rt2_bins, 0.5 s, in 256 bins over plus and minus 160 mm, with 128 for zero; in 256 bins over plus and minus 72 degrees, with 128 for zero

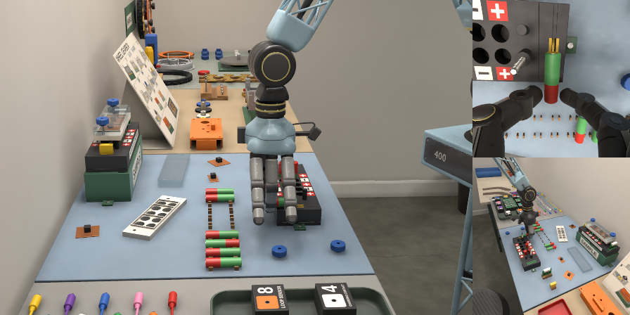R 549 -128 56, 2 5 -100, 35 94 5, 22, tips 0 -24 176, 30 123 158, 0 22 178, -30 117 163. Camera 1043 862 558, -37 -86 -35, -92 39 0

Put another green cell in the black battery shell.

0 128 128 128 128 128 128 255 128 131 127 128 126 129 128 123 126 128 127 129
